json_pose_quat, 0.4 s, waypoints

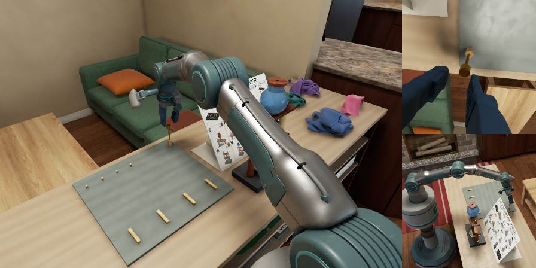R 854 -27 138, 27 0 -96, -1 100 0, 34. Base. Camera -46 282 713, 73 -39 -56, -47 -88 0
{"arm": {"position": [0.854, -0.027, 0.138], "rotation": [0.136, -0.006, 0.991, 0.000], "gripper": 0.034}, "base": [0.000, 0.000, 0.000]}

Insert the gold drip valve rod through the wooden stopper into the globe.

{"arm": {"position": [0.854, -0.028, 0.119], "rotation": [0.140, -0.002, 0.990, 0.003], "gripper": 0.012}}
